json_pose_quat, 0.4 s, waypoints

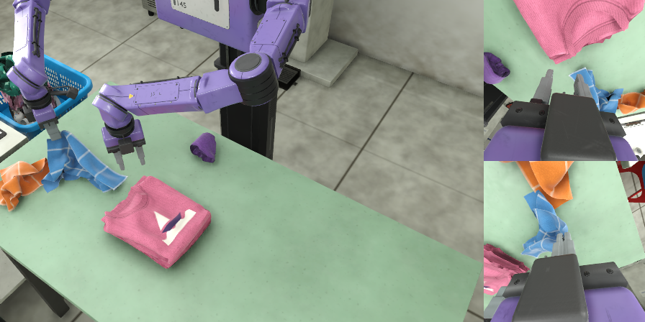R 541 -228 919, 0 0 -100, -48 -88 0, 2. L 503 32 929, -1 1 -100, 79 -61 -1, 43. Base. Camera 984 705 1835, -54 -36 -76, -55 84 0
{"right": {"position": [0.541, -0.228, 0.919], "rotation": [0.002, -0.969, 0.249, -0.001], "gripper": 0.002}, "left": {"position": [0.503, 0.032, 0.929], "rotation": [0.004, -0.897, -0.442, 0.001], "gripper": 0.043}, "base": [0.000, 0.000, 0.000]}

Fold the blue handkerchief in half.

{"right": {"position": [0.541, -0.229, 0.918], "rotation": [0.002, -0.967, 0.256, -0.001], "gripper": 0.006}, "left": {"position": [0.501, -0.015, 0.898], "rotation": [0.000, -0.835, -0.551, -0.003]}}
